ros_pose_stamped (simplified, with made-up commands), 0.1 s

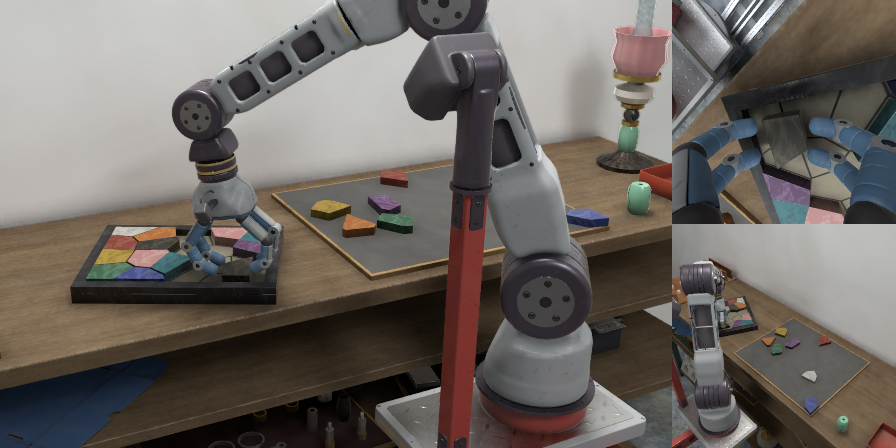R 598 361 32, -10 -13 -99, 61 78 -17, 50, tips 18 -33 133, 18 33 132, -18 33 132, -18 -34 133. Camera -587 785 620, 83 -41 -38, -44 -90 1
pose: {position: {x: 0.5981, y: 0.3614, z: 0.0318}, orientation: {x: -0.326, y: -0.942, z: 0.079, w: 0.025}}
gripper: {position: 0.0504}
thumb: {thumb_x: 0.0182, thumb_y: -0.0332, thumb_z: 0.1325}
index: {index_x: 0.0184, index_y: 0.0331, index_z: 0.1318}
middle: {middle_x: -0.0184, middle_y: 0.0331, middle_z: 0.1322}
ring: {ring_x: -0.0184, ring_y: -0.0336, ring_z: 0.1326}

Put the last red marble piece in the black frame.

pose: {position: {x: 0.5967, y: 0.3588, z: 0.0318}, orientation: {x: -0.391, y: -0.917, z: 0.073, w: 0.031}}
gripper: {position: 0.0508}
index: {index_x: 0.0184, index_y: 0.0341, index_z: 0.1314}
middle: {middle_x: -0.0184, middle_y: 0.0329, middle_z: 0.1323}
ring: {ring_x: -0.0184, ring_y: -0.0334, ring_z: 0.1325}
